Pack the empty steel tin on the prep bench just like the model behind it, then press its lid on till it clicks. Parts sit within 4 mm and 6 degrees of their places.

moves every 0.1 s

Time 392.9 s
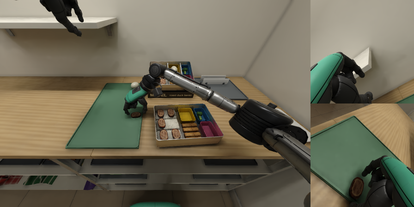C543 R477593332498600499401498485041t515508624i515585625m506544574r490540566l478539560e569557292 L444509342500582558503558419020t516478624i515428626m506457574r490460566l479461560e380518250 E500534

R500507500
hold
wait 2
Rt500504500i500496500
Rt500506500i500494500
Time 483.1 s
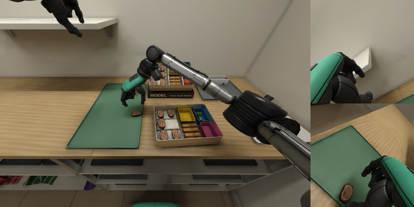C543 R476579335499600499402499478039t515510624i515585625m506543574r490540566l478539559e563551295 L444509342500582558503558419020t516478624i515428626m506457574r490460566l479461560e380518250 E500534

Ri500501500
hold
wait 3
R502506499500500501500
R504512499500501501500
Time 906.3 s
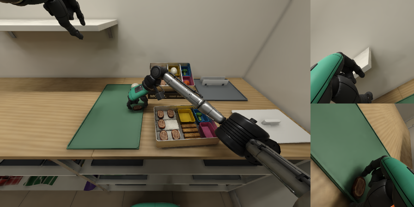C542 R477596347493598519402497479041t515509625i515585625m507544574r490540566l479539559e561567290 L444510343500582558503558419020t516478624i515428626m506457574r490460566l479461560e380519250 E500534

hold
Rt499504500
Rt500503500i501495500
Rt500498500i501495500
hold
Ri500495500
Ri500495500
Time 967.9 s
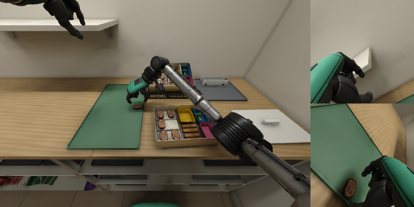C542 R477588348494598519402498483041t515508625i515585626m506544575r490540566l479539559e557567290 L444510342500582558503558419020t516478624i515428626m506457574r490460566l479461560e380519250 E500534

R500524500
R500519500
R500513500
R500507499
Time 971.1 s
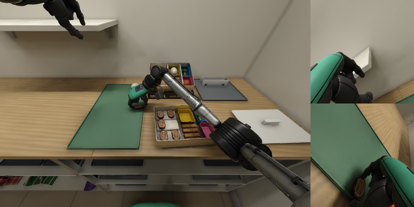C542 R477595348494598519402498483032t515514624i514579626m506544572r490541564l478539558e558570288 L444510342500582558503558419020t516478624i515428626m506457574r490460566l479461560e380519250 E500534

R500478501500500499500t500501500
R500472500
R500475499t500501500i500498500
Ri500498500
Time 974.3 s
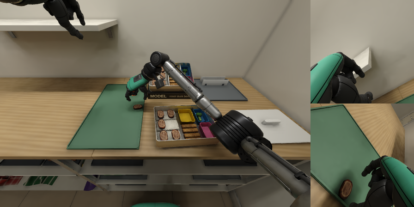C542 R477584349494598520401498483041t515508624i515585625m506544574r490540566l478539560e557566290 L444510342500582558503558419020t516478624i515428626m506457574r490460566l479461560e380519250 E500534

R500524500
R500523499
R500519499
R500513500
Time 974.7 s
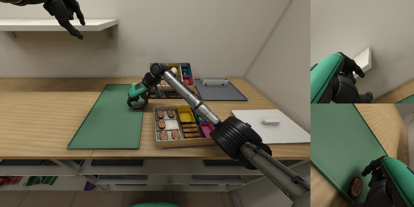C542 R477594348494598520402498483041t515508624i515585625m506544574r490540566l478539560e557570288 L444510342500582558503558419020t516478624i515428626m506457574r490460566l479461560e380519250 E500534

R500506500
hold
hold
R500500500
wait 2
R500501500t500503500i500497500
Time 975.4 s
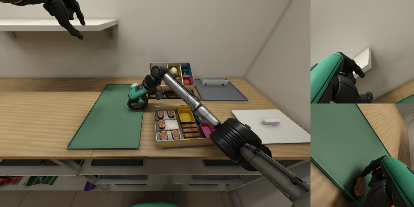C542 R477596349494598520401498483041t515508624i515585625m506544574r490540566l478539560e557571288 L444510342500582558503558419020t516478624i515428626m506457574r490460566l479461560e380519250 E500534

Rt500506500i500495500
Ri500494500
Rt500504500
Rt500503500i500495500
Rt500498500i500495500
Ri500495500
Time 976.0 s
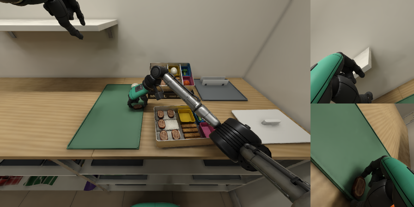C542 R477596349494598520402497483035t515513624i514581625m506544574r490540566l478539560e557571288 L444510342500582558503558419020t516478624i515428626m506457574r490460566l479461560e380519250 E500534

Ri500495500
hold
Ri501495500
Ri501495500
Ri501495500
Ri501495500
hold
Ri500495500
hold
Rt501503500i501497500m500500499r500501499l501500499
Rm500500498r500501498
Rl500500498
Rt500502500m500500498r500500498
Ri501496500l500500499
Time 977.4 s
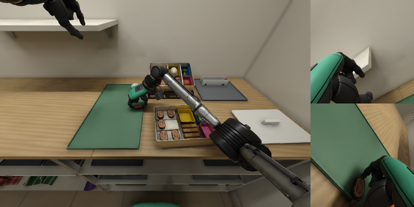C542 R477596349494598520401497483033t515513624i515579626m506544572r491540564l479539558e557571288 L444510342500582558503558419020t516478624i515428626m506457574r490460566l479461560e380519250 E500534

hold
hold
R501495500
R501488500
R500478500500500499500
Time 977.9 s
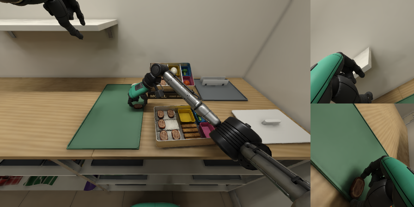C542 R477593349494598520401498483031t515514624i515577626m506544572r491540564l479539558e557570288 L444510342500582558503558419020t516478624i515428626m506457574r490460566l479461560e380519250 E500534

R500472500500500498500t500501500
R499472500t500502500i500497500
R499482500t500503500
Ri500497500m500500503r500500502l500500502
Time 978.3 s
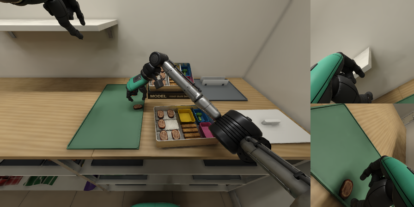C542 R477584349496598520401499483028t515516624i516574626m506544572r491540564l479539558e556565291 L444510342500581558503558419020t516478624i515428626m506457574r490460566l479461560e380519250 E500534

Rt500505500i500494500
R500500500t500505500
Rt500505500i500494500
Rt500505500i500494500
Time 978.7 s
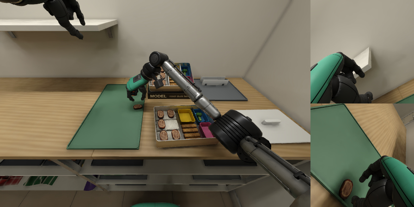C542 R477584349496598520401499483019t516522624i516567626m507544574r491540566l479539559e556565291 L444510342500582558503558419020t516478624i515428626m506457574r490460566l479461560e380519250 E500534

Rt500504500i500494500
Rt500505500i500494500
R500498500t499505500i500494500
R501494500t499505500i500494500
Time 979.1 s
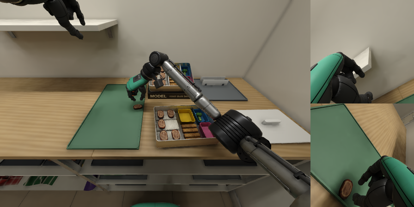C542 R477583349496598520401499483010t515527625i516560626m506544575r491540566l479539559e556565291 L444510342500582558503558419020t516478624i515428626m506457574r490460566l479461560e380519250 E500534

R500490499t500505500i501493500
R500487499t500505500i501493500
R499489500500500501500t500498500i499510499
R498496500t500490500i499518500
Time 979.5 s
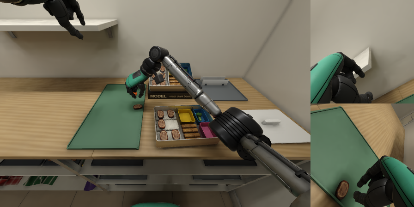C542 R477579349495598520401499483006t515530625i516559626m506544575r491540566l479539559e556563292 L444510342500582558503558419020t516478624i515428626m506457574r490460566l479461560e380519250 E500534

R497502500499500500500t500484500i499523499
Rt500482500i499520500
Rt500486500i500514500
Ri500508500
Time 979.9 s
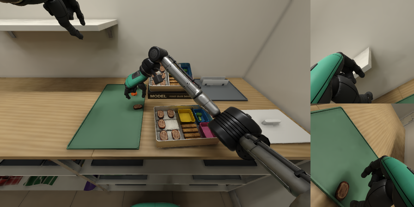C542 R476580349496598519401499483038t515511625i515583626m506544575r491540566l479539559e555563291 L444510342500582558503558419020t516478624i515428626m506457574r490460566l479461560e380519250 E500534

hold
hold
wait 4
R503506500500500501500
R504513500501499502500
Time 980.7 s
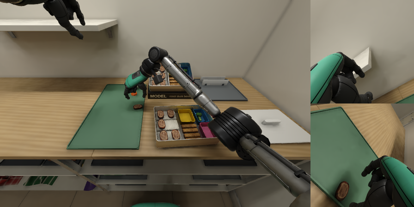C542 R476581349495598519401499483041t515508625i515585626m506544575r491540566l479539559e555564291 L444510342500582558503558419020t516478624i515428626m506457574r490460566l479461560e380519250 E500534

R504520500
R502523500
R500525500
R500525499
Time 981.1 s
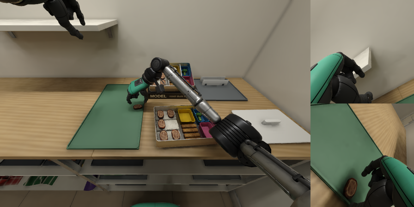C542 R477590349494598520402497482041t515508625i515585626m506544575r491540566l479539559e557568289 L444510342500582558503558419020t516478624i515428626m506457574r490460566l479461560e380519250 E500534

R500519499
R500514500
hold
R500502500
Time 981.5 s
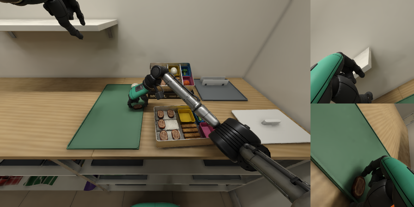C542 R477596349494598520402497482041t515508625i515585626m506544575r491540566l479539559e557571288 L444510342500582558503558419020t516478624i515428626m506457574r490460566l479461560e380519250 E500534

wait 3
Rt500502500i500498500
Rt500505500i500496500
hold
R500500500
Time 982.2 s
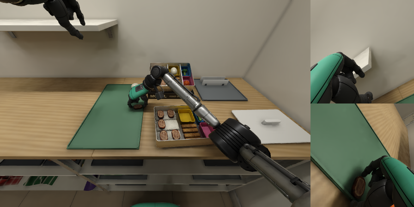C542 R477596349493598520402497482036t515513625i515583626m506544575r491540566l479539559e557571288 L444510342500582558503558419020t516478624i515428626m506457574r490460566l479461560e380519250 E500534

Rt500503500i500496500
hold
Rt500503500i500496500
Rt500498500i500496500
Ri500496500
Ri501495500
Ri501495500
Ri501495500
Ri500494500
hold
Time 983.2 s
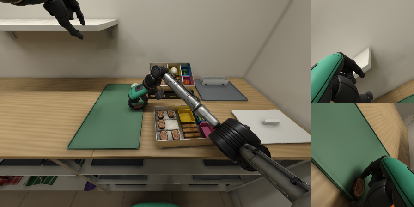C542 R477595349493598520402497482035t515512625i514578626m506544575r491540566l479539559e557571288 L444510342500582558503558419020t516478624i515428626m506457574r490460566l479461560e380519250 E500534

Rt500502500i500498500m500500499
Rm500500498r499500499l500500499
Rt500503499i501497499r499500498l500500498
Rm500500498
Rt500502500
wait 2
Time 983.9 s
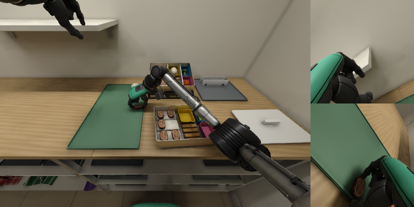C542 R477596349494598520402497482033t515514624i515579625m507544572r490540564l478539558e557571288 L444510342500582558503558419020t516478624i515428626m506457574r490460566l479461560e380519250 E500534

R500494500
R500487500500500499500
R500478500
R500472500500500499500i500497500
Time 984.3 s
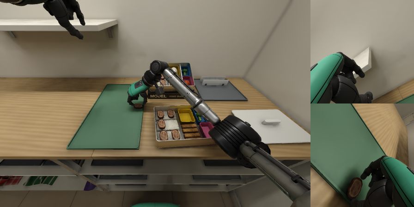C542 R477590349495598520402498482030t515515625i515576625m507544572r490540564l478539558e557569289 L444510342500582558503558419020t516478624i515428626m506457574r490460566l479461560e380519250 E500534

R500475500t500501499i500498500
Ri500498500
Rt500503500i500498500m500500502r500500502l501500502
Rt500504500i500496500
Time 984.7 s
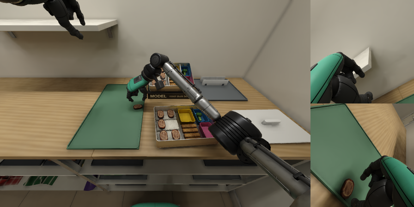C542 R477585349495598520402499482027t515517624i515573625m507544573r490540565l479539559e556566290 L444510342500582558503558419020t516478624i515428626m506457574r490460566l479461560e380519250 E500534

hold
Rt500504500i500496500
Rt500504500i500497500
Ri500497500
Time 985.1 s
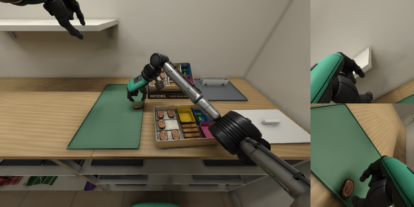C542 R477585349495598520402499482020t515522624i515569625m507544574r490540566l479539559e556566290 L444510342500582558503558419020t516478624i515428626m506457574r490460566l479461560e380519250 E500534

R500498500t500504500i500497500
R500495500t500504500i500497500
R500492500i500497500
R500488499t500504500i500496500
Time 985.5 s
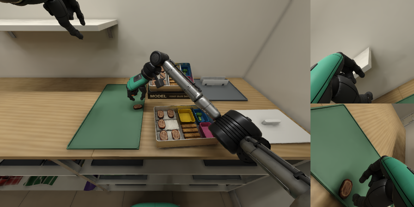C542 R477583349495598520402499482015t515525624i515566625m507544574r490540566l479539559e556565291 L444510342500582558503558419020t516478624i515428626m506457574r490460566l479461560e380519250 E500534

R500487499t500496500i500506500
R498491499t500489500i500513500
R496497500500501499500t500484500i500518500
Rt500486500i500514500
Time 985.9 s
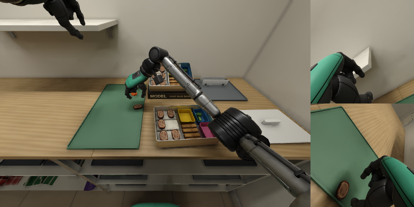C542 R476580349496598520401499483033t515514624i515580625m507544574r490540566l479539559e555563291 L444510342500582558503558419020t516478624i515428626m506457574r490460566l479461560e380519250 E500534

hold
hold
hold
R502506499499499502500
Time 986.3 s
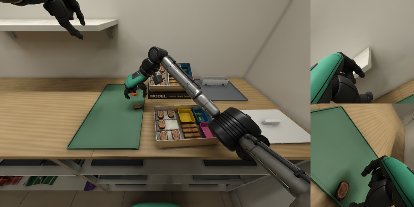C542 R476580349496598520401499483041t515508624i515585625m507544574r490540566l479539559e555563291 L444510342500582558503558419020t516478624i515428626m506457574r490460566l479461560e380519250 E500534

R503513499
R503519499499499502500
R502522500
R501525500500500500500
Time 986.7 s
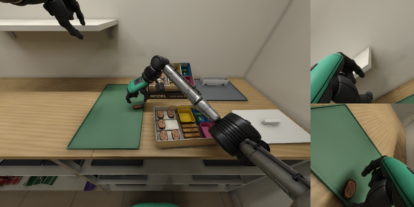C542 R477588349493598518402497482041t515508624i515585625m507544574r490540566l479539559e556567290 L444510342500582558503558419020t516478624i515428626m506457574r490460566l479461560e380519250 E500534

R500525500
R500519499
R500513499
R500506500
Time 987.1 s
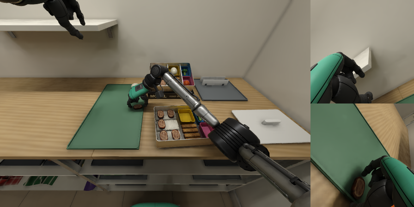C542 R477595348494598519402497482041t515508624i515585625m507544574r490540566l479539559e556571288 L444510342500582558503558419020t516478624i515428626m506457574r490460566l479461560e380519250 E500534

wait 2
Rt500504500i500497500
Rt500506500i500494500
Rt500506500
Rt500504500i500495500
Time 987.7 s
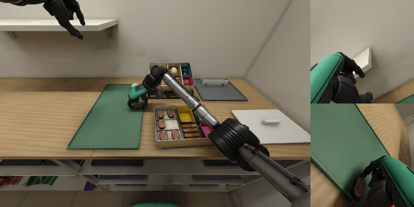C542 R477596349494598519402497482035t515513624i515580625m507544574r490540566l479539559e556571288 L444510342500582558503558419020t516478624i515428626m506457574r490460566l479461560e380519250 E500534

Rt500499500i500495500
Ri500495500
Rt500501500i500499500
Ri500499500m500499499r500500499l500500499
Rt500503500i500498500r500500498
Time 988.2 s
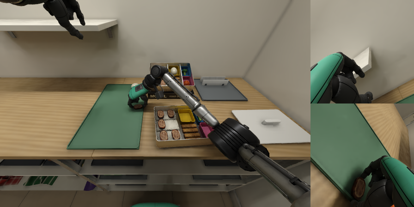C542 R477596349494598519402497482033t515513624i515578625m507544573r490540565l479539559e556571288 L444510342500582558503558419020t516478624i515428626m506457574r490460566l479461560e380519250 E500534

Rm500500498l500500498
hold
hold
R500494500
R500487500
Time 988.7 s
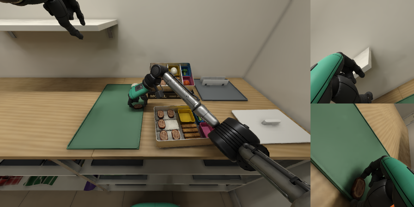C542 R477594349494598519402497482031t515514624i515577625m507544572r490540564l479539558e556571288 L444510342500582558503558419020t516478624i515428626m506457574r490460566l479461560e380519250 E500534

R500478500500500499500t500502500
R500473500t500502500i500498500
R500476499500500499500t500502500i500498500
R500487499t499500500i500499500m500500503r500500502l500500502
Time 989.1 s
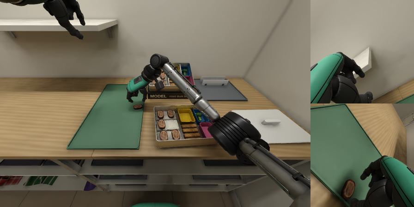C542 R477585349495598519402498482028t515516624i515575625m507544572r490540564l479539558e556566290 L444510342500582558503558419020t516478624i515428626m506457574r490460566l479461560e380519250 E500534

Rt500505500i500495500
hold
Rt500505500i500495500
Rt500504500i500495500
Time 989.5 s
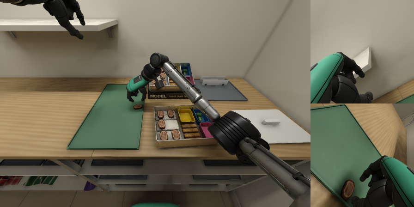C542 R477585348495598519402498482021t515521624i515570625m507544574r490540566l478539559e555566290 L444510342500582558503558419020t516478624i515428626m506457574r490460566l479461560e380519250 E500534

Rt500504500i500495500
Rt500504500i500495500
R500499500t500504500i500495500
R500496500t500504500i500495500
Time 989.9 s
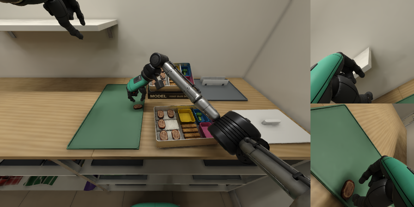C542 R477585349495598519402498482014t515525624i515564626m507544575r490540566l478539559e555566290 L444510342500582558503558419020t516478624i515428626m506457574r490460566l479461560e380519250 E500534

R500492500t500504500i500495500
R500488499t500505500i501495500
R500487499t500499500i500506500
R498491500501501500500t499492500i499513500
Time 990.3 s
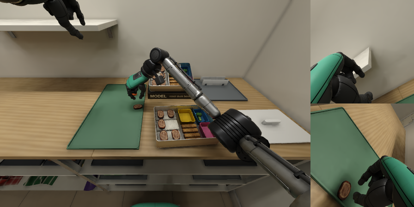C542 R477580348495598519402498482010t515528624i516563626m507544575r490540566l478539559e555564291 L444510342500582558503558419020t516478624i515428626m506457574r490460566l479461560e380519250 E500534

R497496502t500486500i499518500
Rt500483500i500518500
Rt500486500i500514500
hold
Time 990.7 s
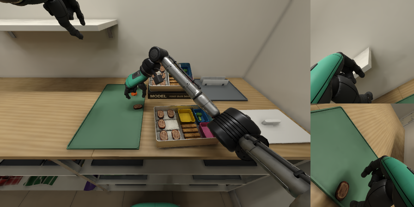C542 R476580349495598519402499483039t515510625i515584626m507544575r490540566l478539559e554564291 L444510342500582558503558419020t516478624i515428626m506457574r490460566l479461560e380519250 E500534

hold
Rt500499500
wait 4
R500501500
R502506500
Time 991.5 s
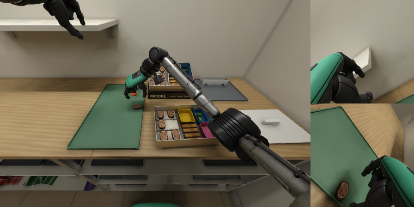C542 R476580349495598519402499483042t515508625i515586626m507544575r490540566l478539559e554564291 L444510342500582558503558419020t516478624i515428626m506457574r490460566l479461560e380519250 E500534

R503512499500499501500
R503519499
R501523499
R501525500
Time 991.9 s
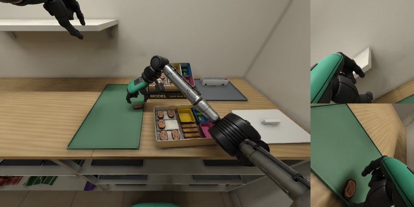C542 R477588349494598519402498482042t515508625i515586626m507544575r490540566l478539559e556567290 L444510342500582558503558419020t516478624i515428626m506457574r490460566l479461560e380519250 E500534

R500524500
R500519500
R500514500
hold
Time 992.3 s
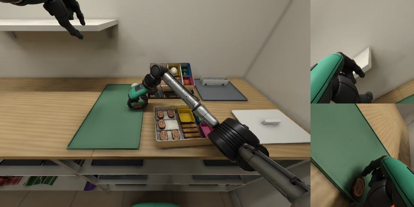C542 R477596349494598519402498482042t515508625i515586626m507544575r490540566l478539559e556571288 L444510342500582558503558419020t516478624i515428626m506457574r490460566l479461560e380519250 E500534

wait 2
Rt500502500i500499500
Rt500504500i500496500
hold
Rt500504500
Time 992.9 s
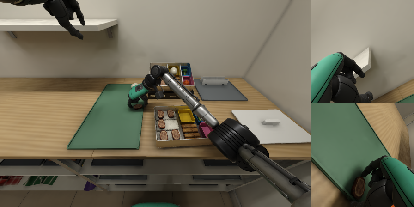C542 R477596349494598519402498482037t515512625i515584626m507544575r490540566l478539559e556571288 L444510342500582558503558419020t516478624i515428626m506457574r490460566l479461560e380519250 E500534

Rt500503500i500496500
R501501500t500503500i500496500
Rt500503500i500496500
Rt500499500i500496500
hold
Ri501496500
Ri501496500
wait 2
Rt501502500i501498500m500500499
Rm500500498r500500499l501500499
Rt500502500r500500498l501500498
Rm500500498
hold
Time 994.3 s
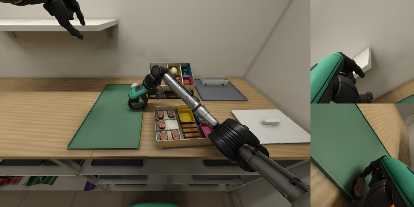C542 R477596349494598519402497482035t515513625i515582626m507544572r490540564l479539558e556571288 L444510342500582558503558419020t516478624i515428626m506457574r490460566l479461560e380519250 E500534

hold
R500495500
R500488500500500499500
R499478500500500499500t500502500i500498500m500500499
R499472500500500499500i500498500
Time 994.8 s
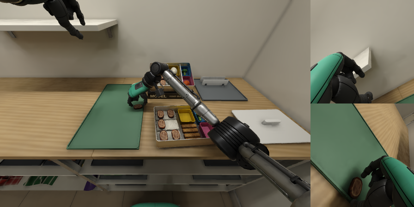C542 R477591349495598519402498482033t515514625i515580626m507544572r490540564l479539558e556569289 L444510342500582558503558419020t516478624i515428626m506457574r490460566l479461560e380519250 E500534

R499475500500501499500t500504500i500495500m500500503r500500502l500500502
R500487500t500504500i500495500
Rt500504500i500495500
Rt500504500i500494500
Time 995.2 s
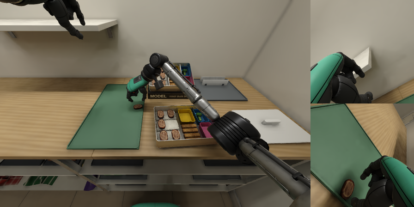C542 R477585349496598519401499483026t515518625i515575626m507544574r490540566l479539559e555566290 L444510342500582558503558419020t516478624i515428626m506457574r490460566l479461560e380519250 E500534

Rt500504500i500494500
Rt500504500i500494500
Rt500505500i500494500
Rt500505500i500494500
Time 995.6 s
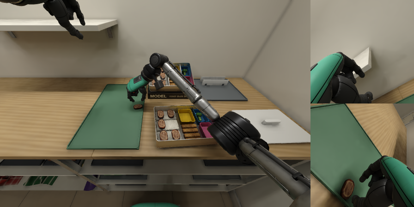C542 R477585349496598519401499483018t515523625i515568626m507544575r490540566l479539559e555566290 L444510342500582558503558419020t516478624i515428626m506457574r490460566l479461560e380519250 E500534

R500498500t500505500i500494500
R500495500t499505500i500494500
R500491500t499505500i500494500
R500487499t500505500i501494500
